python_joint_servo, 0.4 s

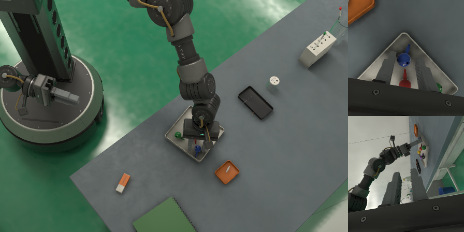R joints 72 -10 -112 91 18 -24 -20, 406 333 147, 20 97 -12, 4 -13 -99, 18. L joints -62 115 7 67 -22 28 -74, 475 733 20, 26 0 -96, 0 -100 0, 36. Torso joints 738. Camera 928 605 1246, -42 3 -91, -7 100 7
right.servo_j([1.265, -0.183, -1.951, 1.580, 0.318, -0.417, -0.347])
right.gripper.move(0.018)
left.servo_j([-1.077, 2.016, 0.130, 1.162, -0.377, 0.481, -1.287])
left.gripper.move(0.036)
torso.move(0.738)

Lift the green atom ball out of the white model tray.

left.servo_j([-0.933, 2.008, 0.078, 1.214, -0.476, 0.474, -1.249])
left.gripper.move(0.030)
